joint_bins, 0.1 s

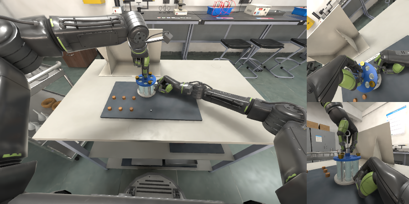R joints 74 38 -91 85 6 17 108, 557 9 880, -2 83 -56, 74 39 55, 0, tips 21 44 81, 19 40 121, 6 43 74, -10 41 66, -22 39 60. L joints 114 22 -103 86 85 -77 69, 552 61 976, -13 -1 -99, -99 -7 13, 10, tips 16 -32 124, 25 -58 126, 5 -55 125, -10 -43 56, -22 -42 51. Torso joints 308. Base. Head 2 48. Camera 100 3 1275, 67 3 -74, 4 -100 0

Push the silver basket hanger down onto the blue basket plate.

128 128 128 128 128 128 128 1 128 128 128 128 128 128 128 128 128 128 128 128 128 128 128 128 128 128 128 128 128 128 0 129 137 131 130 121 130 128 125 130 128 128 128 128 128 128 128 128 128 128 128 128
